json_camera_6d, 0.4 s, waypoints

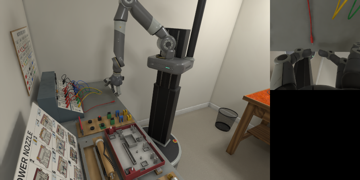R -166 28 1165, -17 82 55, -51 -55 66, 19, tips 0 -22 158, 30 122 159, 0 20 160, -30 125 157. Base. Camera 609, 6 -90 -43
{"arm": {"position": [-0.166, 0.028, 1.165], "rotation": [-0.846, 0.167, -0.506, -0.506, -0.552, 0.663], "gripper": 0.019, "thumb": [0.000, -0.022, 0.158], "index": [0.030, 0.122, 0.159], "middle": [0.000, 0.020, 0.160], "ring": [-0.030, 0.125, 0.157]}, "base": [0.000, 0.000, 0.000]}

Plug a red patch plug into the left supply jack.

{"arm": {"position": [-0.189, 0.089, 1.181], "rotation": [-0.819, 0.201, -0.537, -0.550, -0.538, 0.639], "gripper": 0.019, "thumb": [0.000, -0.022, 0.158], "index": [0.030, 0.126, 0.156], "middle": [0.000, 0.021, 0.160], "ring": [-0.030, 0.125, 0.157]}, "base": [0.000, 0.000, 0.000]}
